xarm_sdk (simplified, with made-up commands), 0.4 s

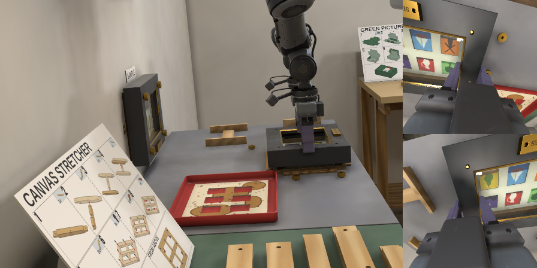R 329 -257 950, 1 1 -100, 0 100 1, 44. L 329 -15 952, 0 1 -100, 0 100 1, 44. Base. Camera 431 1523 1349, 11 -97 -22, -99 -9 -10
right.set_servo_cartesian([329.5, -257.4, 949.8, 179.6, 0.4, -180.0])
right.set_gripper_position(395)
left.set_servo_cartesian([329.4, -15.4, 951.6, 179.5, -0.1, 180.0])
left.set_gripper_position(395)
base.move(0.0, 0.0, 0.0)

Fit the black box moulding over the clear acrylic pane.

right.set_servo_cartesian([328.9, -257.8, 939.6, 180.2, 0.1, -179.8])
right.set_gripper_position(304)
left.set_servo_cartesian([329.9, -16.4, 943.2, 180.3, 0.2, 179.8])
left.set_gripper_position(304)
